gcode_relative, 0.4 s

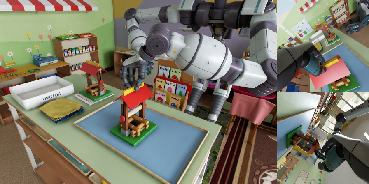R 542 -247 248, 100 4 0, -4 100 1, 39, tips 21 28 153, 30 88 154, 5 88 154. L 738 -85 253, 0 -4 -100, -10 99 -4, 6, tips 21 -44 153, 29 -69 155, 7 -71 154. Camera 1239 387 563, -67 -60 -44, -67 74 1

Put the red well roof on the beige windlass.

T1 G91 G1 X0.0 Y0.1 Z0.0
T2 G91 G1 X-0.1 Y-0.5 Z-2.5 A0.0 B0.0 C0.0 S0.0
